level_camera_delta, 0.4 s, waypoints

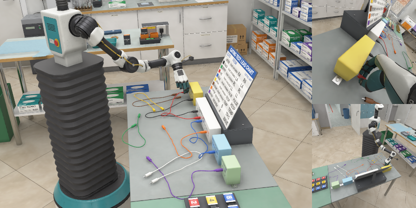R 127 928 2051, 9 100 1, 21 -1 -98, 6, tips 14 35 124, 23 57 125, 7 55 125, -11 43 56, -22 42 51. Base. Camera 969, -3 44 90, 100 6 0

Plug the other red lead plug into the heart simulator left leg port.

R509499501500500500494t503520492i500495498m499486492r500500500l500500500 B500500500
